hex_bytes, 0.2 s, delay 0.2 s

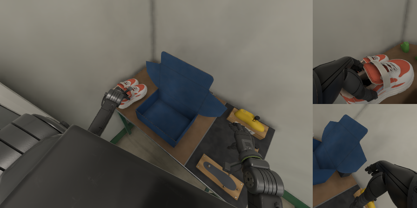R 311 535 179, 8 89 45, 16 -46 87, 81, tips 13 -10 103, 18 89 104, 3 90 105, -11 90 102, -24 88 86. L -189 638 471, 32 91 28, 65 1 -76, 55, tips 14 -3 105, 18 -70 105, 3 -72 105, -11 -73 102, -23 -72 91. Base. Head 25 57. Camera 790, 0 84 54, 100 0 0

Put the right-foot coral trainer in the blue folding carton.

8008008008008008000008008008008008008008008008008008008008008008008668AA7A27507F498C7E9800800800800800800800800800800800800800800800800800800800800
